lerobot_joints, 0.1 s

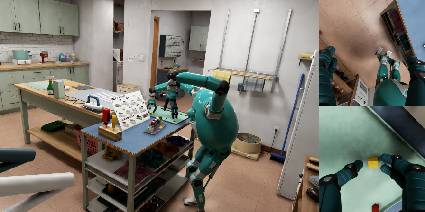R joints 86 91 -77 91 98 -74 16, 489 -456 851, 0 0 -100, 100 6 0, 32, tips 0 -25 146, 12 24 146, -12 24 147. L joints 22 136 7 91 -45 95 -58, 398 425 1156, 0 0 -100, 35 -94 1, 126, tips 0 75 145, 12 -74 147, -12 -74 147. Torso joints 426. Base. Camera 553 1732 1597, -6 -95 -29, -100 4 7
{"right_j1.pos": 85.5, "right_j2.pos": 90.8, "right_j3.pos": -77.4, "right_j4.pos": 91.3, "right_j5.pos": 98.3, "right_j6.pos": -73.6, "right_j7.pos": 16.5, "right_grip.pos": 25, "right_thumb_x.pos": 0.0, "right_thumb_y.pos": -24.9, "right_thumb_z.pos": 145.7, "right_index_x.pos": 11.5, "right_index_y.pos": 23.8, "right_index_z.pos": 146.3, "right_middle_x.pos": -11.5, "right_middle_y.pos": 23.8, "right_middle_z.pos": 146.5, "left_j1.pos": 21.7, "left_j2.pos": 135.7, "left_j3.pos": 6.9, "left_j4.pos": 90.6, "left_j5.pos": -44.9, "left_j6.pos": 94.5, "left_j7.pos": -58.1, "left_grip.pos": 100, "left_thumb_x.pos": 0.0, "left_thumb_y.pos": 75.1, "left_thumb_z.pos": 145.4, "left_index_x.pos": 11.5, "left_index_y.pos": -74.1, "left_index_z.pos": 146.5, "left_middle_x.pos": -11.5, "left_middle_y.pos": -74.1, "left_middle_z.pos": 146.5, "t1.pos": 426.5, "forward.pos": 0.0, "left.pos": 0.0, "turn_left.pos": 0.0}

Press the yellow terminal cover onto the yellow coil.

{"right_j1.pos": 85.7, "right_j2.pos": 91.0, "right_j3.pos": -77.4, "right_j4.pos": 91.5, "right_j5.pos": 98.3, "right_j6.pos": -73.5, "right_j7.pos": 16.5, "right_grip.pos": 21, "right_thumb_x.pos": 0.0, "right_thumb_y.pos": -20.0, "right_thumb_z.pos": 145.6, "right_index_x.pos": 11.5, "right_index_y.pos": 19.4, "right_index_z.pos": 146.2, "right_middle_x.pos": -11.5, "right_middle_y.pos": 19.4, "right_middle_z.pos": 146.5, "left_j1.pos": 21.9, "left_j2.pos": 135.7, "left_j3.pos": 6.9, "left_j4.pos": 90.6, "left_j5.pos": -44.9, "left_j6.pos": 94.6, "left_j7.pos": -58.1, "left_grip.pos": 100, "left_thumb_x.pos": 0.0, "left_thumb_y.pos": 75.1, "left_thumb_z.pos": 145.4, "left_index_x.pos": 11.5, "left_index_y.pos": -74.1, "left_index_z.pos": 146.5, "left_middle_x.pos": -11.5, "left_middle_y.pos": -74.1, "left_middle_z.pos": 146.5, "t1.pos": 426.3, "forward.pos": 0.0, "left.pos": 0.0, "turn_left.pos": 0.0}
